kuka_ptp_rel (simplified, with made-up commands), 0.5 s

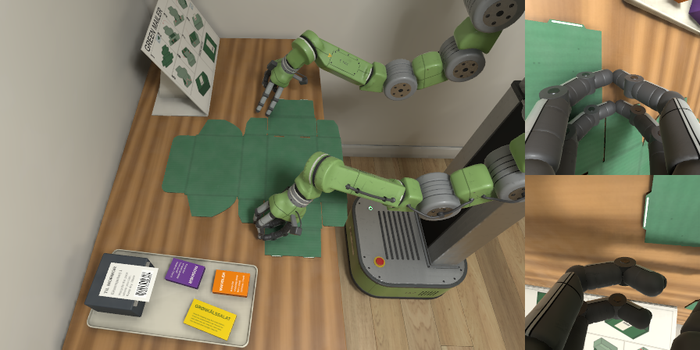R joints 4 -1 46 70 137 102 57, 637 -285 25, 49 -23 -84, 12 97 -19, 63, tips 18 25 95, 18 104 128, -18 103 128, -18 22 98. L joints 0 -3 41 77 137 99 -29, 632 251 18, 54 21 -82, 83 0 55, 0, tips 18 6 146, 18 -7 146, -18 -3 144, -18 10 147. Torso joints 615. Base. Camera 625 634 867, 1 -55 -83, -100 -2 0

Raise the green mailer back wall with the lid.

R: PTP_REL {A1 -5.48, A2 11.55, A3 2.58, A4 -12.56, A5 -12.68, A6 13.65, A7 -3.70}
R: GRIP(61.7)
R: SET_index({index_x 0.0, index_y -1.2, index_z 2.2})
L: PTP_REL {A1 -0.35, A2 -1.95, A3 3.03, A4 2.99, A5 0.01, A6 3.56, A7 -2.63}
L: GRIP(23.8)
L: SET_thumb({thumb_x 0.0, thumb_y 15.8, thumb_z 1.0})
L: SET_index({index_x 0.0, index_y -16.3, index_z 2.2})
L: SET_middle({middle_x 0.0, middle_y -18.4, middle_z 1.4})
L: SET_ring({ring_x 0.0, ring_y 17.9, ring_z 1.4})
